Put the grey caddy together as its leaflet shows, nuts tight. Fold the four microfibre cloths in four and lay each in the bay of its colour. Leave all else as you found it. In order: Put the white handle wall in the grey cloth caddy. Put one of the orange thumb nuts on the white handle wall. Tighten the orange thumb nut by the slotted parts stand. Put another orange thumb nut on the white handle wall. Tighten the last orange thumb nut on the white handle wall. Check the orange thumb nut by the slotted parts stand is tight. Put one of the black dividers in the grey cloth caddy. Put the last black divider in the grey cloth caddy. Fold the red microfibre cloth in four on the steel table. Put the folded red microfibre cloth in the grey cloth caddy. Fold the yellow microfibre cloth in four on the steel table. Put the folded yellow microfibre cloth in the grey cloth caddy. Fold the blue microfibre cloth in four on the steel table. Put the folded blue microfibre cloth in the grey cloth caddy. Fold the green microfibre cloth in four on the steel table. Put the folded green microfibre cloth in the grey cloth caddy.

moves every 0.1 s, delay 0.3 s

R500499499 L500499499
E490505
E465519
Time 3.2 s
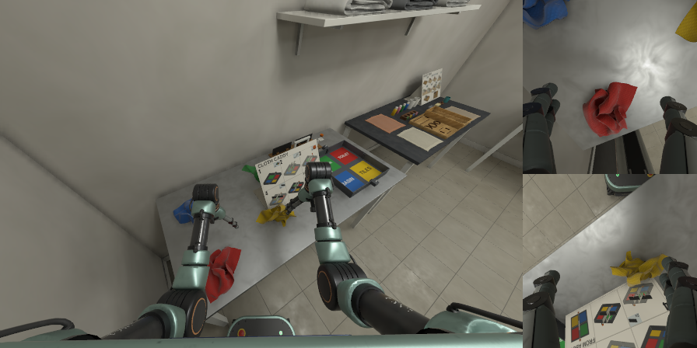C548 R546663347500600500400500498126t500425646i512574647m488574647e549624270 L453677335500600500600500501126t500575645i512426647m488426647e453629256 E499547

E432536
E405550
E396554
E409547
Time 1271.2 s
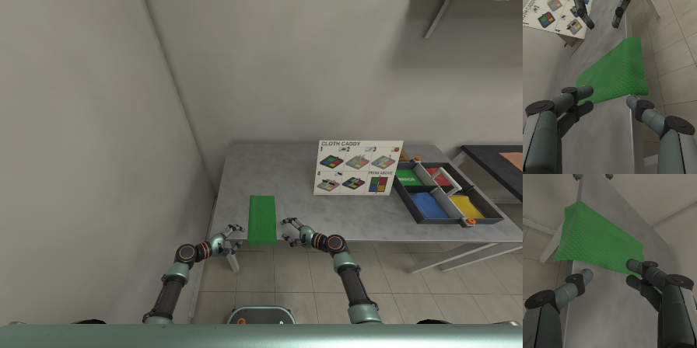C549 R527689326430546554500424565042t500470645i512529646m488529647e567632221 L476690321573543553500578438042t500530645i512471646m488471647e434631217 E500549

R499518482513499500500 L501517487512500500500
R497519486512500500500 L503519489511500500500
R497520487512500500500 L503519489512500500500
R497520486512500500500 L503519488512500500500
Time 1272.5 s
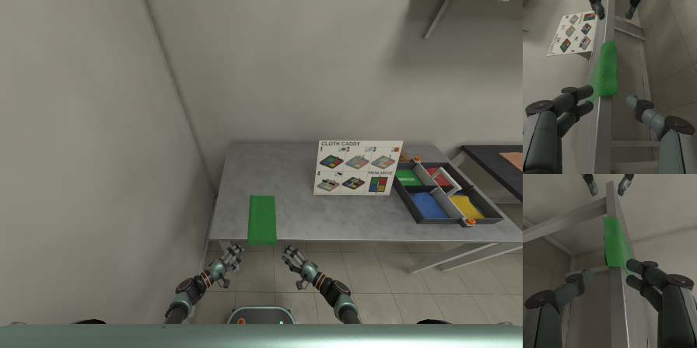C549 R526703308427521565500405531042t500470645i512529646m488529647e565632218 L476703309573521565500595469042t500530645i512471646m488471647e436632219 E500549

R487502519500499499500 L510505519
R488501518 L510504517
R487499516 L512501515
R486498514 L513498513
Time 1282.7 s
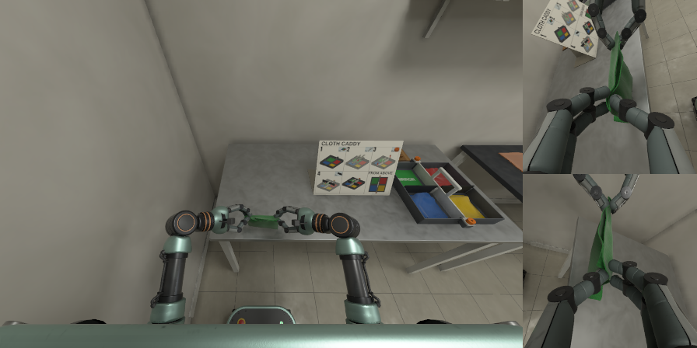C549 R517652326427556540501442582000t500490647i512506647m488507648e560633224 L486649325573556539500557418000t500507644i512492645m488493646e445633225 E500549

hold
R500491498497500500500 L500490499496501500500
R500482497493500500500 L500480498493501500500
R500473496490500500500 L500471497490500500500
R500469496488500500500 L500467497489500500500
R500466495488500500500 L500465497488501500500
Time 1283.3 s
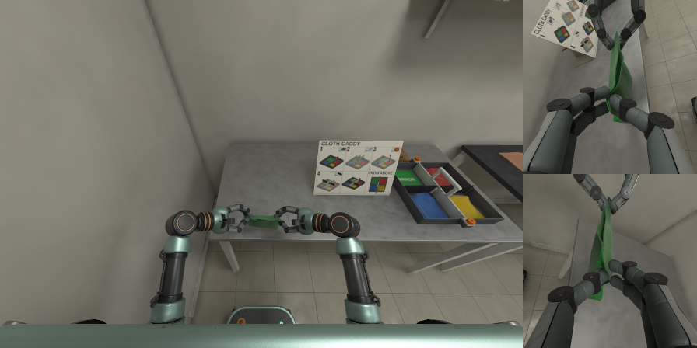C549 R517650326427557538501445583000t500490647i512506647m488507648e560633226 L486647325573557537500554416000t500507643i512492645m488493646e445633228 E500549

R500468494488500500500 L500467495487501499500
R499478487488500500500 L500478486488500499500
R499489479489500500500 L500491477490500500500
R499502473492500501500 L500505473492501500500
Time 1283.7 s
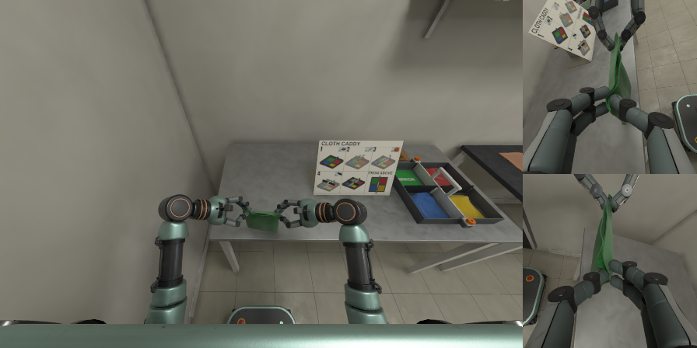C549 R517638324427562529501459591000t500490647i512506647m488507648e560633235 L486634324573562527499541409000t500507643i512492645m488493646e445633238 E500549

R500512473494499501500 L500514475494501500500
R500524482496499500500 L500525484
R500531493 L500532493499500500500
R500535499 L500534500
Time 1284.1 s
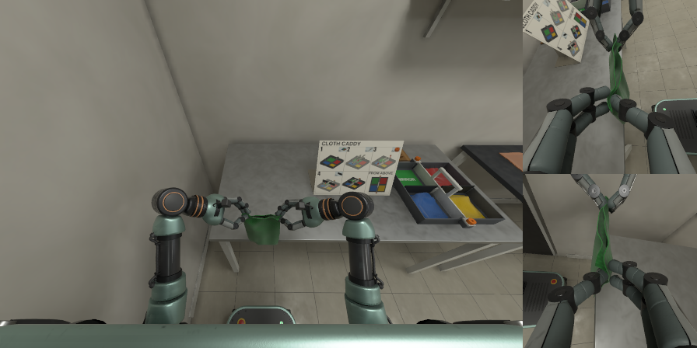C549 R517635315427565520501472596000t500490647i512506647m488507648e560633231 L486632315573565518499528404000t500507643i512492645m488493646e446633234 E500549

R500533503 L500531506
R500525514 L500523516
R500516526 L500516526
R500511534t500513495i500491497m500490496 L500511533
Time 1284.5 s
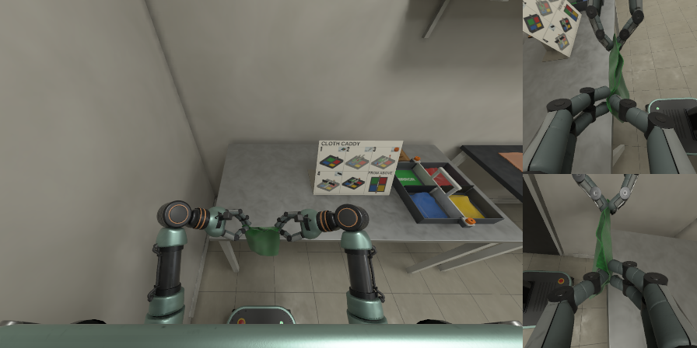C549 R517646313427566518501474597000t500490647i512506647m488507648e560633227 L486643313574566517499526403000t500507643i512492645m488493646e445633229 E500549

R500510535501500500500t500512495i500492497m500491496 L500510535501500500500
R501508535503500500500 L500508535503500500500
R501505533505501500500i500491496m500490496 L500505533505499500500
R501504533506501500500m500491496 L500504533505499500500
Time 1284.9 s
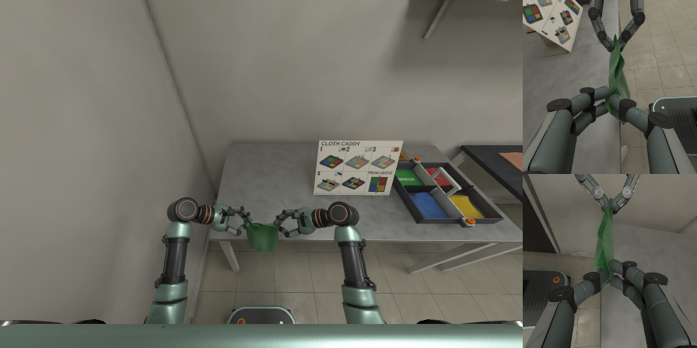C549 R517655324427566518500474597000t500491647i512506648m488507648e560633237 L486652325574565517499526403000t500507643i512492645m488493646e444633239 E500549

R500504533505501500500t500513494i500490496m500490496 L500504534505500500500
R500506534505500499500t500512495i500491496 L500506534506500501500
R500508534506500499500m500491496 L500508534506499501500
R501509533506500500500 L501510533506499500500
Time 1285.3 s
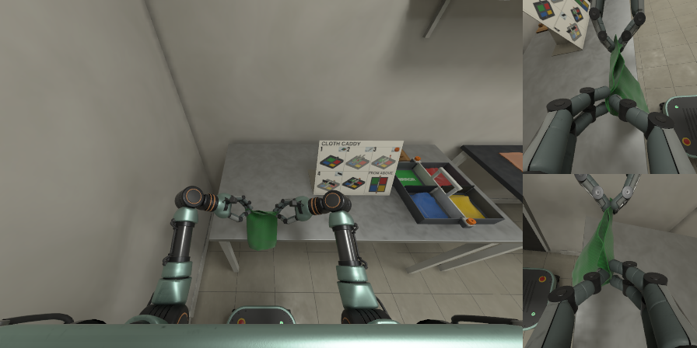C549 R517658338426564522501468595000t500491647i512506648m488507648e560632248 L486655339574564520499531405000t500507643i512492645m488493646e443631250 E500549

R501510532506501500500t500513494m500489496 L501510532506500500500
R501511532506501500500t500515493i500489495m500488495 L500511531506500500500
R500513531506501500500t500516492i500488494m500487494 L500512532506499500500
R500514531506500499500t500518491i500487494m500486493 L500514531506499500500
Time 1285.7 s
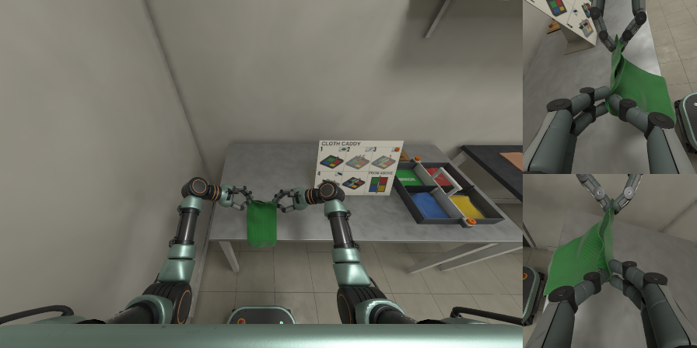C549 R517662352426563526500462592000t500491647i512506648m488507648e560629258 L486659353574563525499539408000t500507643i512492645m488493646e443628260 E500549

R500514530506500499500t500519490i500486493m500485492 L500514530506500500500
R500512525505500500500t500520490i500485493m500484492 L500512525505500500500
R501509518504501500500 L500508518504499500500
R501504509 L500504509
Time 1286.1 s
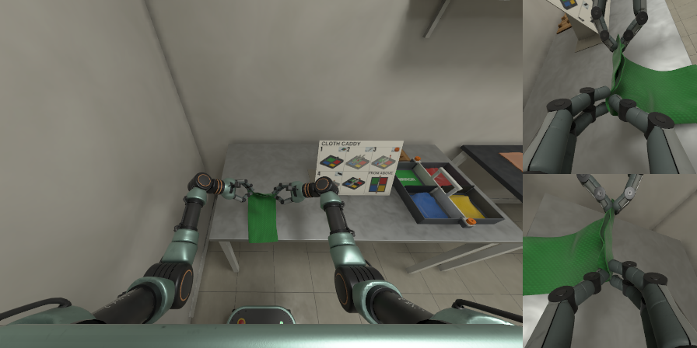C549 R517668366427560531500454589000t500491647i512506647m488506648e560624269 L486664367574560530499546411000t500507643i512492645m488493646e442623271 E500549

Rt500515493i500489495m500488495
Rt500511495i500492497m500491496
hold
hold
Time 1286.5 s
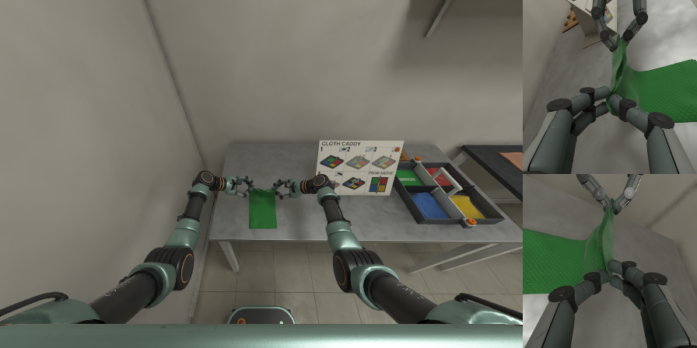C549 R517671372427559534501450587000t500491647i512505647m488506648e560622273 L486668373574559533500550413000t500507643i512492645m488493646e442621275 E500549

hold
R500498499503500500500 L500498498503500500500
R500498497505500500500 L500498495506500501500
R499497495507500500500 L500498492508500501500
